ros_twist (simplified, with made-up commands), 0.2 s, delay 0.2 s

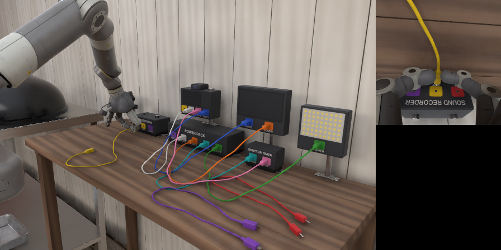R 709 289 35, 37 4 -93, -2 100 4, 6, tips 0 -16 157, 30 126 155, 0 13 160, -30 126 155. Base. Camera -51 -783 392, 70 67 -25, 69 -72 0

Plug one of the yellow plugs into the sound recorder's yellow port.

twist: {linear: {x: 0.036, y: 0.000, z: -0.001}, angular: {x: 0.00, y: 0.00, z: 0.00}}
gripper: {position: 0.000}
thumb: {thumb_x: 0.000, thumb_y: 0.000, thumb_z: 0.000}
index: {index_x: 0.000, index_y: 0.000, index_z: 0.000}
middle: {middle_x: 0.000, middle_y: 0.000, middle_z: 0.000}
ring: {ring_x: 0.000, ring_y: 0.000, ring_z: 0.000}
cmd_vel: {linear: {x: 0.000, y: 0.000}, angular: {z: 0.00}}
